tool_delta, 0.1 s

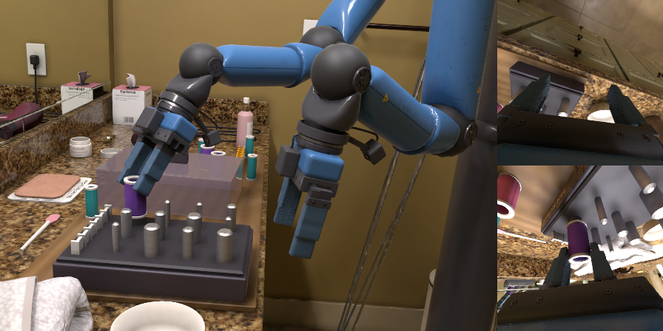R -166 268 751, -41 81 -42, 71 0 -70, 34. L 77 285 632, -19 98 -3, 14 0 -99, 94. Base. Camera 399, 2 29 96, 100 -6 0

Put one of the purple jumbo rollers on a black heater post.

R508500510500501500510 L500500500 B500500500
